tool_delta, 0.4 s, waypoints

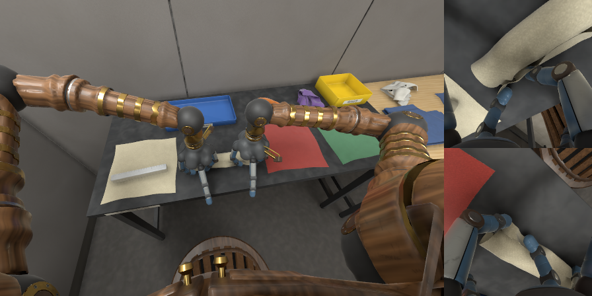R 107 631 376, 0 100 -1, -100 0 -4, 35, tips 0 -28 179, 142 0 160, 0 27 179, -145 0 159. L -91 631 343, 0 100 -1, 95 0 31, 36, tips 0 28 179, 146 0 157, 0 -28 179, -146 0 157. Base. Head -10 54. Camera 653, 0 81 58, 100 0 0

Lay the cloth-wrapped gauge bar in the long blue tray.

R507498493500500500501t500500500i503500498m500500500r498500499 L492497491500500500501i500500500m500499501r500500500 B500500500
